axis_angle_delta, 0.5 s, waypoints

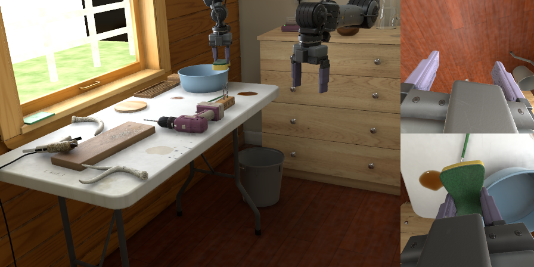R 407 -333 895, 0 0 -100, 65 -76 0, 43. L 644 400 962, 0 0 -100, 0 -100 0, 94. Base. Camera 1727 1377 1362, -53 -77 -35, -81 59 -7

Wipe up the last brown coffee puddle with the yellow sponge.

right position: -7.0 4.1 -7.2; rotation: 0.01 0.02 -1.00 11.9; gripper: 4.1
